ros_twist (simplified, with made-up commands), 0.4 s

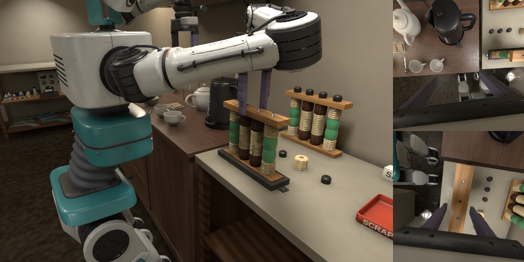R 413 -227 209, 0 0 -100, 100 -8 0, 70. L 400 141 314, 0 0 -100, 0 -100 0, 128. Base. Camera -153 -771 443, 51 78 -37, 83 -56 -2

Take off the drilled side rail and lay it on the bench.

right_twist: {linear: {x: -0.001, y: 0.000, z: -0.013}, angular: {x: 0.00, y: 0.00, z: 0.00}}
right_gripper: {position: 0.030}
left_twist: {linear: {x: 0.000, y: 0.000, z: 0.000}, angular: {x: 0.00, y: 0.00, z: 0.00}}
left_gripper: {position: 0.128}
cmd_vel: {linear: {x: 0.000, y: 0.000}, angular: {z: 0.000}}
